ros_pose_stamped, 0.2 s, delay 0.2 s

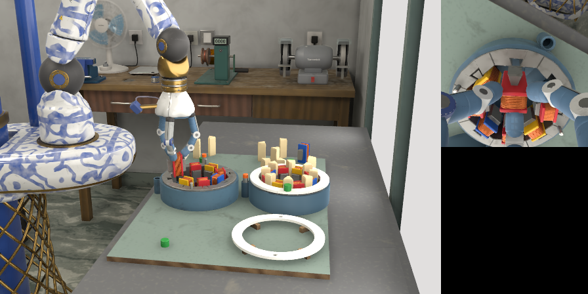R 354 -166 128, -1 0 -100, 26 96 -1, 24, tips 0 -21 147, 18 11 147, -15 9 146. Base. Camera 421 -1359 528, 3 95 -31, 100 -4 -1
pose: {position: {x: 0.3540, y: -0.1663, z: 0.1283}, orientation: {x: -0.133, y: -0.991, z: 0.002, w: 0.004}}
gripper: {position: 0.0240}
thumb: {thumb_x: 0.0000, thumb_y: -0.0212, thumb_z: 0.1470}
index: {index_x: 0.0181, index_y: 0.0109, index_z: 0.1471}
middle: {middle_x: -0.0152, middle_y: 0.0089, middle_z: 0.1457}
base: {forward: 0.0000, left: 0.0000, turn_left: 0.000}

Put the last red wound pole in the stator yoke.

pose: {position: {x: 0.3541, y: -0.1649, z: 0.1223}, orientation: {x: -0.149, y: -0.989, z: 0.005, w: 0.017}}
gripper: {position: 0.0095}
thumb: {thumb_x: 0.0000, thumb_y: -0.0064, thumb_z: 0.1408}
index: {index_x: 0.0021, index_y: -0.0041, index_z: 0.1371}
middle: {middle_x: -0.0017, middle_y: 0.0010, middle_z: 0.1379}
base: {forward: 0.0001, left: 0.0000, turn_left: 0.000}
